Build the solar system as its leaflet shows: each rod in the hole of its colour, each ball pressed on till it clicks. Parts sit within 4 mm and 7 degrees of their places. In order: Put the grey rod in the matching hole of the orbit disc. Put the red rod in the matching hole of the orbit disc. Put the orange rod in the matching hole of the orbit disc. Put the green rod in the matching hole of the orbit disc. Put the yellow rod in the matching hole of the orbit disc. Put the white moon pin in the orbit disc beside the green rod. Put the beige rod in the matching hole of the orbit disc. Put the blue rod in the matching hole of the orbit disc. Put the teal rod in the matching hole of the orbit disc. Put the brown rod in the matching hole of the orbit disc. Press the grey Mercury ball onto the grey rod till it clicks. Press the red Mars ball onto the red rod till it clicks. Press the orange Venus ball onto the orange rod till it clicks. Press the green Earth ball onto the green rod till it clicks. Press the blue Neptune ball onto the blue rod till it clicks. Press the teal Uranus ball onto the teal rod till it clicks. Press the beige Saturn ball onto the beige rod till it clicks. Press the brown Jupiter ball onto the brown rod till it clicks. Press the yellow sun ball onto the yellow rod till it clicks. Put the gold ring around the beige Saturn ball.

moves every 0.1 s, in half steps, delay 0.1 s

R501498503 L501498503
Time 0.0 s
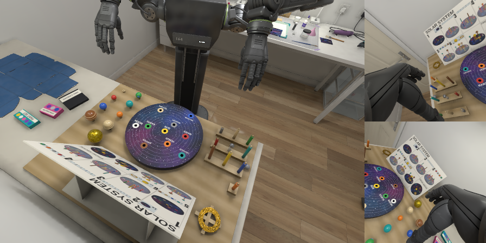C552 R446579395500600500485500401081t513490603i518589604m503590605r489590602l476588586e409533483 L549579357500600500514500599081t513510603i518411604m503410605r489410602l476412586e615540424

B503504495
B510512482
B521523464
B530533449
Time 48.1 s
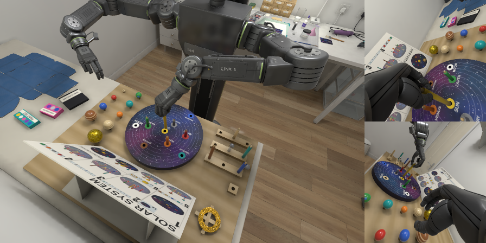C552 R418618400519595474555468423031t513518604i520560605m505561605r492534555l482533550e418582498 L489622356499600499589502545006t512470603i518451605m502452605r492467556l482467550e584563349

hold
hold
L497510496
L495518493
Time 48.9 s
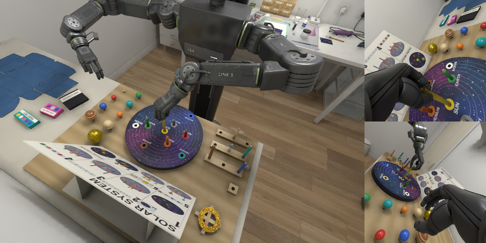C552 R418618400519595474555467423031t513518604i520560605m505561605r492534555l482533550e418582498 L488626355498600499589502545006t512470603i518451605m502452605r492467556l482467550e582566348

L509522505
L509520505
L506514505
hold
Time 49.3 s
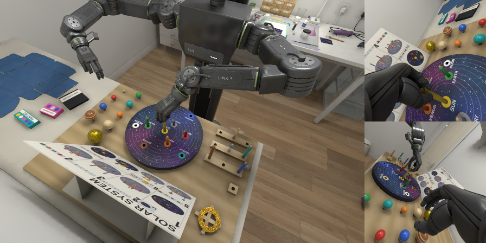C552 R418618400519595474555467423031t513518604i520560605m505561605r492534555l482533550e418582498 L489630355498600499589502545006t512470604i518451605m502452605r492467556l482467550e583569348

L504502502
hold
hold
Lt500498499m501500500
Lt500501500m500500501
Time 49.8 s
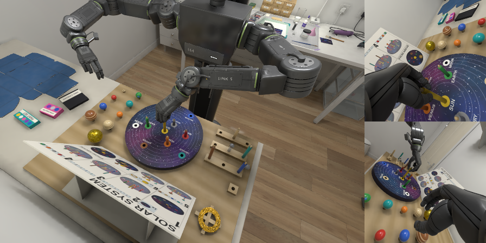C552 R418618400519595474555467423031t513518604i520560605m505561605r492534555l482533550e418582498 L489631356498600498589502545005t512470603i518451605m502453605r492467556l482467550e583569347

Li500499500m500499500
Lt500502500i500498500m499499500
L502498501t500502500i500497500m499498499
Lt500503500i500496500m499497500
Lt500508501i500491500m501491500
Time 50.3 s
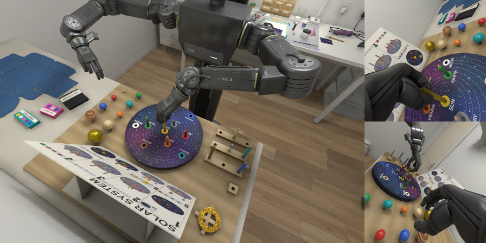C552 R418618400519595474555467423031t513518604i520560605m505561605r492534555l482533550e418582498 L489631356498600499589502545010t512472603i518449605m502450605r492467556l482467550e583569347

Li501492500m502491500
Lm502493500
Lt501503500i501498500m502497500
Li501499500m502499500
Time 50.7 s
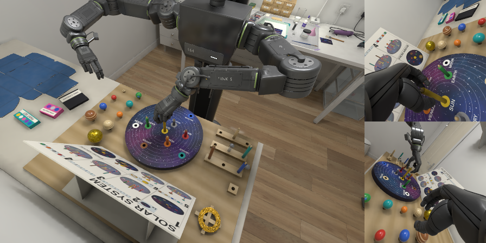C552 R418618400519595474555467423031t513518604i520560605m505561605r492534555l482533550e418582498 L489631356498600499589502545026t512479604i519441605m503441605r492467556l482467550e583569347

hold
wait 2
L504486502e499488502
L504462502e502472505
L504434502e504458509
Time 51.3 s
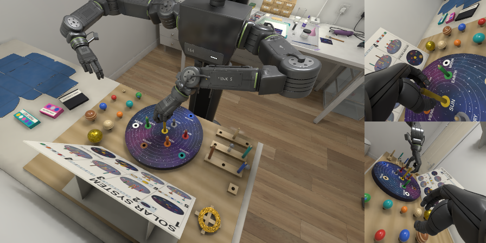C552 R418618400519595474555467423031t513518604i520560605m505561605r492534555l482533550e418582498 L489630356498600499589502545028t513481604i520440605m505441605r492467556l482467550e583569347

L503414499e508454511
L523418494e530458511
L561444482500498500500
L598478472500496500500
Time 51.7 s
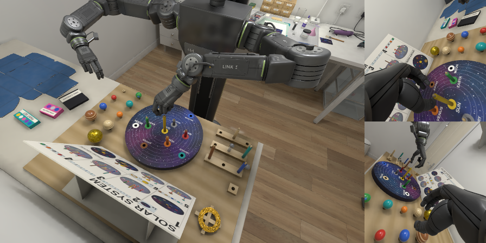C552 R418618400519595474555467423031t513518604i520560605m505561605r492534555l482533550e418582498 L490618355498600498589502545028t513481604i520440605m505441605r492467556l482467550e585561349

L620510466
L625532464503496499500
L625542464503496499500e624536531
L625544464501494498500
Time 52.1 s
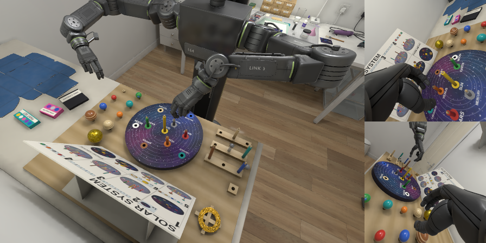C552 R418618400519595474555467423031t513518604i520560605m505561605r492534555l482533550e418582498 L508617350498600498588503547028t513481604i520440605m505441605r492467556l482467550e605564352

L625544464501494498500
L627544465501494498500
L627544465
L625544464501496498500
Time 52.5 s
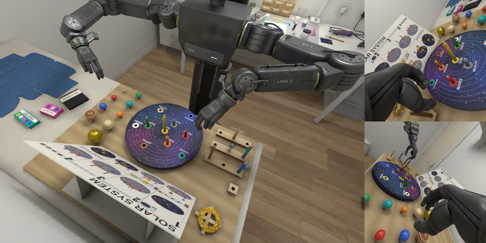C552 R418618400519595474555467423031t513518604i520560605m505561605r492534555l482533550e418582498 L530624343498600499586502550028t513481604i520440605m505441605r492467556l482467550e626571360

L624544466501496498500
L606544470500496500500
L578548480498496499500
L545542487
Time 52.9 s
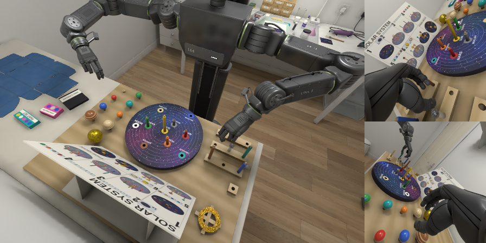C552 R418618400519595474555467423031t513518604i520560605m505561605r492534555l482533550e418582498 L551632337498600499585502552028t513481604i520440605m505441605r492467556l482467550e642579373

L521526495
hold
hold
hold
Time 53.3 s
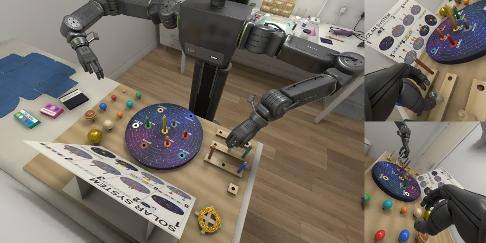C552 R418618400519595474555468423031t513518604i520560605m505561605r492534555l482533550e418583498 L556638335498600499585502553028t513481604i520440605m505441605r492467556l482467550e645581377

hold
hold
L500514500
L500530500
L499544502
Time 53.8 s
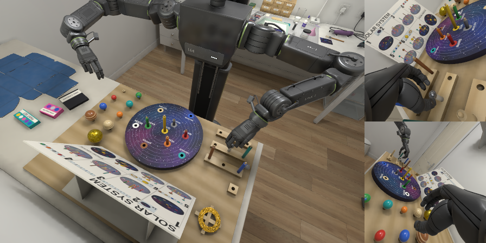C552 R418618400519595474555468423031t513518604i520560605m505561605r492534555l482533550e418582498 L556639335498600499585502553028t513481604i520440605m505441605r492467556l482467550e645581377

L501548503
L501542503
L502532501500500500500
L502520501
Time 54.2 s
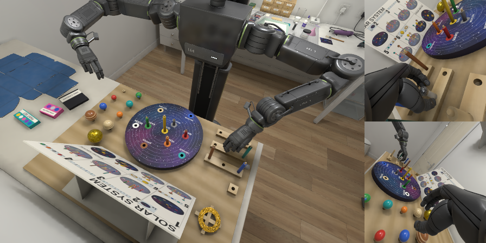C552 R418618400519595474555468423031t513518604i520560605m505561605r492534555l482533550e418583498 L556647335498600499585502553028t513481604i520440605m505441605r492467556l482467550e643582375

hold
hold
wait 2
Lt501489500i498506500m498507501
hold
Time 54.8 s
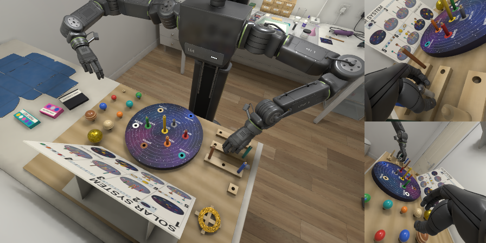C552 R418618400519595474555468423031t513518604i520560605m505561605r492534555l482533550e418582498 L556649335499600499585502553027t513480604i520440605m505441605r492467556l482467550e643583374

Li499506500m499508500
Lt500496500i500507500m500507499
Li500507500
hold
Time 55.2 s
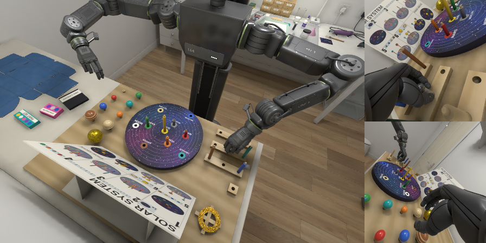C552 R418618400519595474555468423031t513518604i520560605m505561605r492534555l482533550e418582498 L556649335499600499585502553008t514470604i518449605m504450605r492467556l482467550e643583374

Lt499498500m500503500
Lt499496500m500504500
Lt499495499m500504499
Lt499494499i499502500m500504498
Lt499493498m500504497
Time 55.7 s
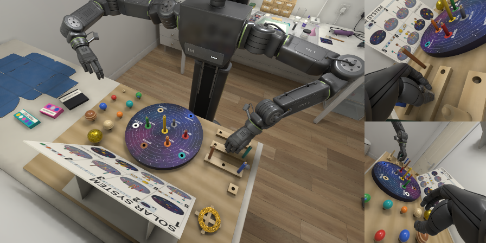C552 R418618400519595474555468423031t513518604i520560605m505561605r492534555l482533550e418582498 L556649335499600499585502553006t513470605i518452605m503452606r492467556l482467550e643583374

Lt499492497i498502499m500504496
hold
L501496503
L501482503t498500499i502501499m501500501
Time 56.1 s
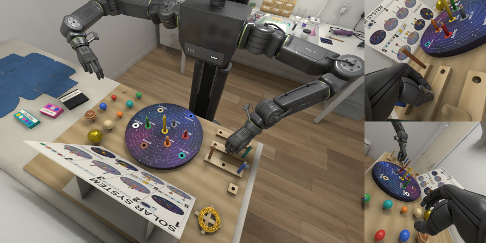C552 R418618400519595474555468423031t513518604i520560605m505561605r492534555l482533550e418583498 L556649335499600499585502553005t513469605i516452606m503452605r492467556l482467550e643583374

L502464501i503502499m502501502
L502446501t498500500m502502502
L499432502t498498500i502503500m501503501
L492410503t499496500i500501500m500505498
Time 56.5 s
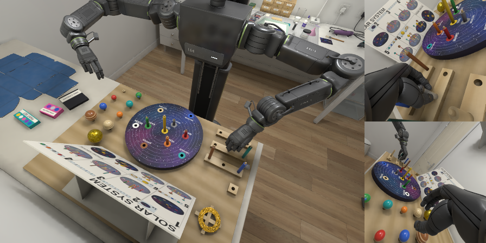C552 R418618400519595474555468423031t513518604i520560605m505561605r492534555l482533550e418583498 L556644335499600499585502553007t512471604i519453605m504451607r492467556l482467550e644582376

L478394507t500494499i499499500m499505496e492474494
L447402515500502500500e474464468
L415424525500504500500e447452443
L391450531t500497499m499501499
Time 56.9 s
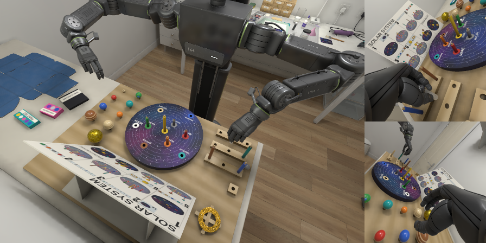C552 R419618400519595474556468423031t513518604i520560605m505561605r492534555l482533550e418582498 L553627336498600499585502553006t511471605i518453605m504452606r492467556l482467550e643578375

L379464534500504500500t500496498m499501499
L375474536500504500500t501495497m500502498
L374476538501506503500t501494497m501503498e384456433
L374476538i499500501m501505498e377456442
